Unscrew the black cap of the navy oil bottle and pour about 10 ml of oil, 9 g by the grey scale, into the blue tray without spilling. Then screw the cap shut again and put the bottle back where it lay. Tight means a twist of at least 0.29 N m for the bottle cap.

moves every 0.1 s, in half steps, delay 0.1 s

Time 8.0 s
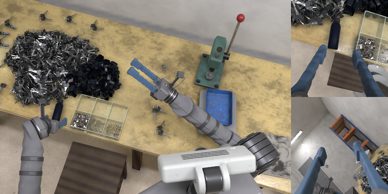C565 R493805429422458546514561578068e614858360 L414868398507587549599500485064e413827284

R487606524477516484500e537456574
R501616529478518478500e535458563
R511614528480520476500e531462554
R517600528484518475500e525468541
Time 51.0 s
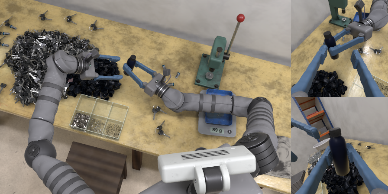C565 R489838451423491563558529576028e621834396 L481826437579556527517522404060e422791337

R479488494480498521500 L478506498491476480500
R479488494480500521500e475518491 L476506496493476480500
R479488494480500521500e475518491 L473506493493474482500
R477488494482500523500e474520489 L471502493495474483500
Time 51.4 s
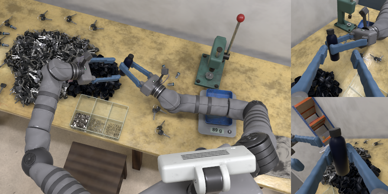C565 R485836450423489563553545572028e617837394 L477827437580548535532514406060e419797331

R479488494482500523500e472522487 L469502492495474483500
R479488494480498523500e472522485 L469502490497474483500
R479490494480498519500 L470502488499472484500
R481492494483498517500 L470504488501472482500
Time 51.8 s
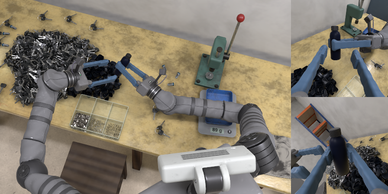C565 R481834449425486565546560566028e612841392 L472828436579542546548507412060e414802323

R484494497487500514500 L480518496504474480500
R490496498490500510500 L496532509508476479500
R494496499495500507500 L524550527507482485500
L541558540
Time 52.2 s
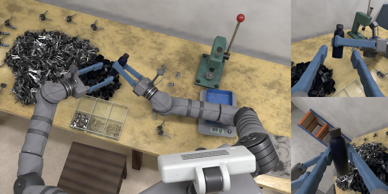C565 R479833449426485565539569561028e609843390 L469830435574533558561502421060e412809314

L547552541503496496500
L539542533500498498500
L523524520
hold
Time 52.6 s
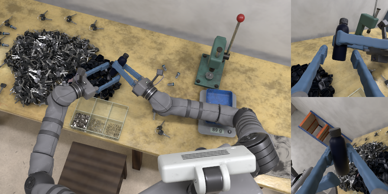C565 R478833449426484565538570560028e608844390 L475839441573528562565501424060e419816318

hold
hold
hold
hold
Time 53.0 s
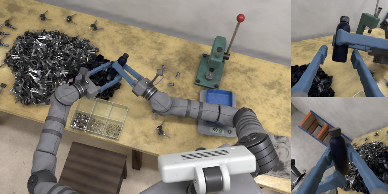C565 R478833449426484565538570560028e608844390 L477840443573528563565501424060e420817319

L500500500500500500460
L500500500500500500460
L500500500500500500460
hold
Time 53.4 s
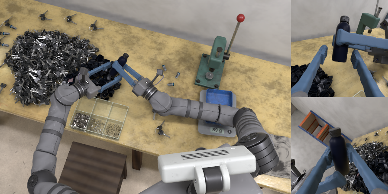C565 R478833449426484565538570560028e608844390 L477840443573528563565501424060e420817319

hold
L500500500500500500460
L498500500500500500490
L500500500500500500490
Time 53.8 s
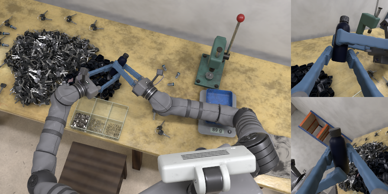C565 R478833449426484565538570560028e608844390 L477840443573528562565501424034e420817319

L500500500500500500490
hold
hold
hold
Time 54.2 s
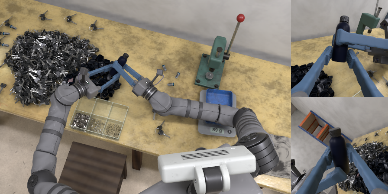C565 R478833449426484565538570560028e608844390 L477840443573528562565501424034e420817319

hold
hold
hold
R500500500500500500534
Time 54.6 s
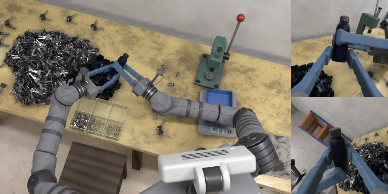C565 R478833449426484565538570560028e608844390 L477840443573528562565501424034e420817319

hold
hold
hold
hold
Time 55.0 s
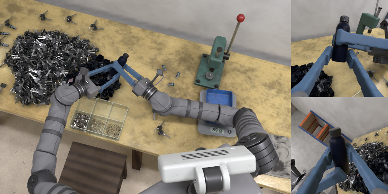C565 R478833449426484565538570560028e608844390 L477840443573528562565501424034e420817319

hold
hold
hold
R507500495
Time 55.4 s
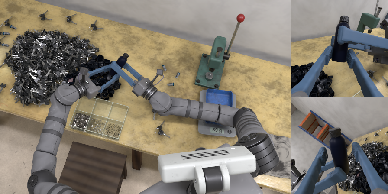C565 R478833449426484565538570560062e608844390 L477840443573528562565501424034e420817319

R519504483
R538508468
R558514448
R568514439 L494502497498498502500
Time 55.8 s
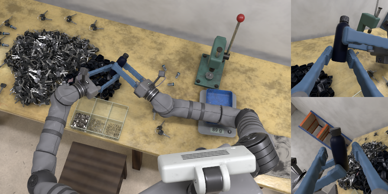C565 R481833446426485565538570560062e611844388 L477840443573528562565501424034e420817319

R563512442 L479506490495494503500
R548508458 L457514478489488506500
R527504476 L433524465480482511500
R512502490 L415530454475476514500
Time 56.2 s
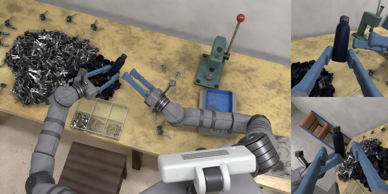C565 R491835437426485565538570560062e622844382 L474841441570531564567500426034e418816317

L404534448471472515500e444450439
L398538445470470517500
L396538444469470517500
L396536444469470517500
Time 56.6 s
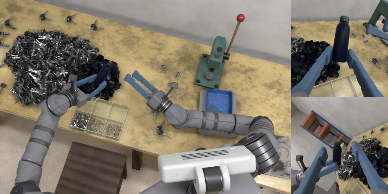C565 R493835436426484565538570560062e624844381 L459847433557547568578495438034e409808307

L397536442469470517500
L397536442469470517500
L397536442469470517500
L397536442469470517500
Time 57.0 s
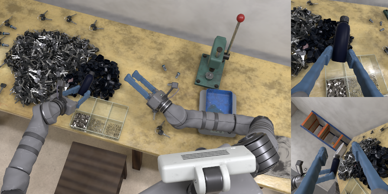C565 R493836436426484565538570560062e624844381 L439854422537566566589494456034e401797297

L397536442469470517500
L399542443469470517500
L400554445469470517500
L411572451473474515500
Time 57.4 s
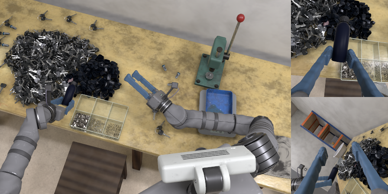C565 R493836436426484565538570560062e624844381 L424860413522578559596495471034e399792294

L434596461479480513500
L456608474486488508500
L480600488
L491578494
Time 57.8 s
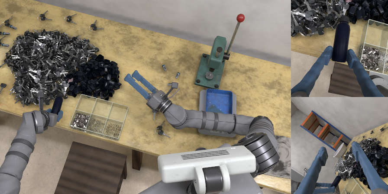C565 R493836436426484565538570560062e624844381 L411874406509586549599499484034e400794294

L498556498500498502500
L500538500
L500520500
hold
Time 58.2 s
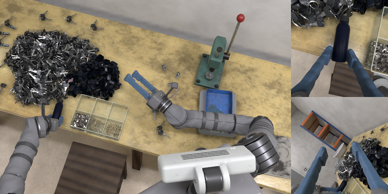C565 R493836436426484565538570560062e624844381 L410886406508587548599500485034e401799296

hold
hold
hold
hold
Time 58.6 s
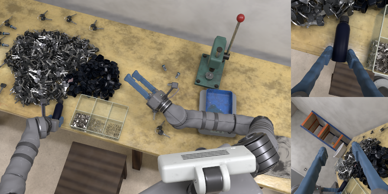C565 R493836436426484565538570560062e624844381 L410886406507587549599500485034e402800296

L500502500500500500524
hold
hold
hold
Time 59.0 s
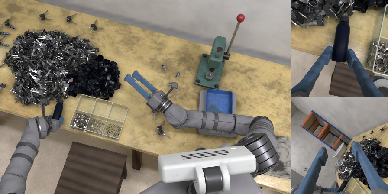C565 R493836436426484565538570560062e624844381 L410887405507587548599500485037e402800296

hold
hold
L500494500
L500476498
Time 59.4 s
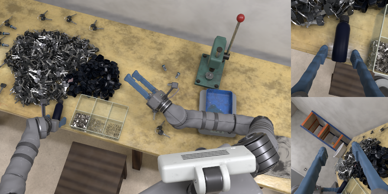C565 R493836436426484565538570560062e624844381 L410887406507587548599500485058e402800296

L499452494e488470488
L497424485e482454474
L496402477
L494390466
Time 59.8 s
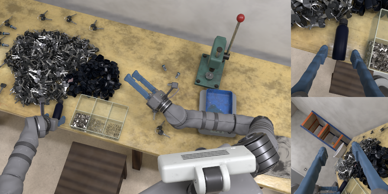C565 R493836436426484565538570560062e624844381 L410880405507587549599500485058e400796294

L495394462
L496412465
L496434475
L499462486
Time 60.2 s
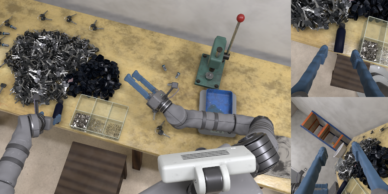C565 R493835436426484565538570560062e624844381 L409862399507587549599501485058e397787286

hold
hold
hold
hold
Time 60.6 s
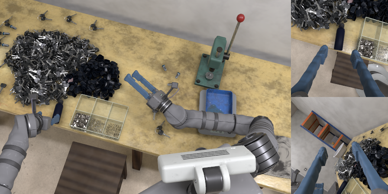C565 R493836436426484565538570560062e624844381 L409858397507587549599500485058e396785284

hold
hold
hold
hold
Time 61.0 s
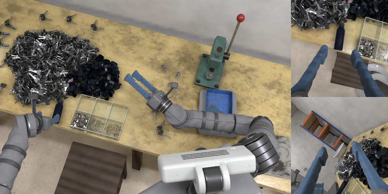C565 R493836436426484565538570560062e624844381 L409858397507587549599500485058e396785284

hold
hold
hold
hold
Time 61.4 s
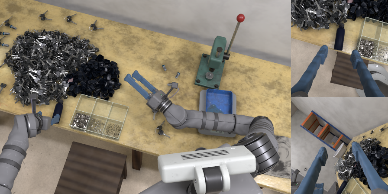C565 R493836436426484565538570560062e624844381 L408858397507587549599500485058e396785284

hold
hold
hold
hold
